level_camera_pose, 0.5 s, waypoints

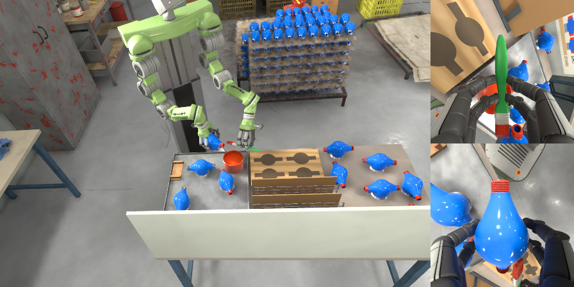R -171 1237 1173, 21 98 7, 51 -17 84, 69, tips 19 -44 146, 18 42 146, -18 41 146, -18 -43 147. L 17 1215 1098, -20 81 -56, -54 -57 -62, 12, tips 18 12 146, 18 -16 146, -18 -11 145, -18 11 145. Base. Camera 1396, -9 73 68, 99 12 0
R457809543521598507551483584069t500500500i500500500m500500500r500500500 L504804525480581444446443438012t500500500i500500500m500500500r500500500 B500500500

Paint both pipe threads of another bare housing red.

R457809543521598507551483585055t500535491i505448480m505449480r505555479 L507803525481581444446444437000t500468480i499546468m500544466r499458469 B501500500
